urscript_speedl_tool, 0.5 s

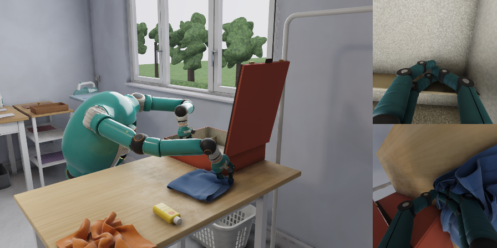R 195 598 1333, 47 78 41, -70 61 -37, 0, tips 0 -3 144, 12 12 146, -12 13 150. L -2 592 1684, 14 98 -13, -73 1 -69, 0, tips 0 2 141, 12 -6 146, -12 8 140. Base. Camera 624, 0 25 97, 100 1 0

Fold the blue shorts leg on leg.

speedl(in_tool([0.011, 0.000, -0.001, 0.00, 0.03, -0.02]), a=5) # right
rq_move(255) # right
set_thumb([0.000, 0.000, 0.000]) # right
set_index([0.000, 0.000, 0.000]) # right
set_middle([0.000, 0.000, 0.000]) # right
speedl(in_tool([-0.002, -0.001, -0.001, 0.00, 0.00, 0.00]), a=5) # left
rq_move(254) # left
set_thumb([0.000, 0.000, 0.000]) # left
set_index([0.000, 0.000, 0.000]) # left
set_middle([0.000, 0.000, 0.000]) # left
set_base([0.000, 0.000, 0.000])
